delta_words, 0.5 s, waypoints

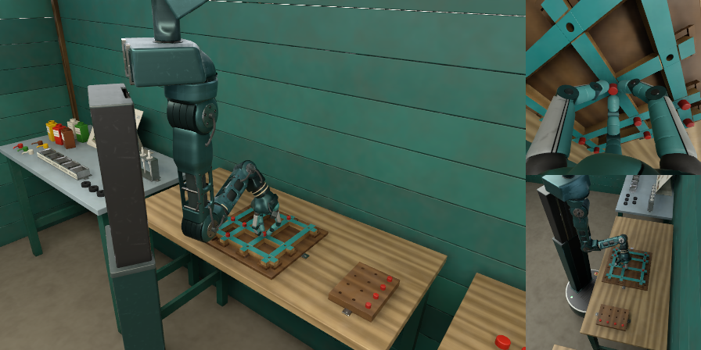R 23 787 1193, 0 100 0, -98 0 19, 16, tips 0 -17 152, 14 8 152, -14 8 152. Base. Camera 836, 1 43 90, 100 -2 0

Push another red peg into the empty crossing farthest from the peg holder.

R right 58 up 32 near 33 tipaway 0 open 7t500497500i503502500m497502500 B500500500
